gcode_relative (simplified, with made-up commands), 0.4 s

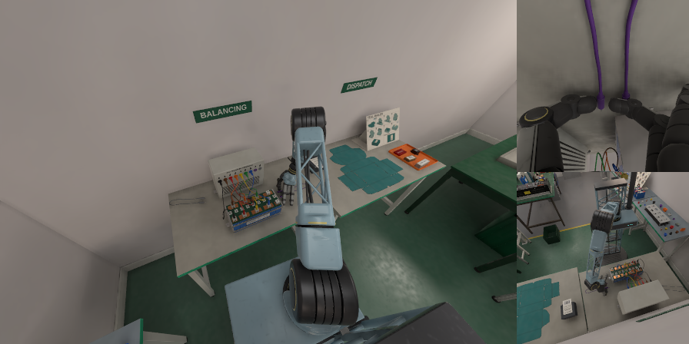R 681 -215 8, -6 41 -91, -99 6 9, 17, tips 0 -22 157, 30 123 158, 0 19 159, -30 122 159. Camera 17 177 955, 67 -23 -71, -33 -94 0

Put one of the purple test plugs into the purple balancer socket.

G91 G1 X-0.9 Y-0.2 Z-0.2 A0.2 B-0.3 C0.4 S14.8
M100 (thumb) 0.0 3.0 1.0
M100 (middle) 0.0 -2.6 0.6
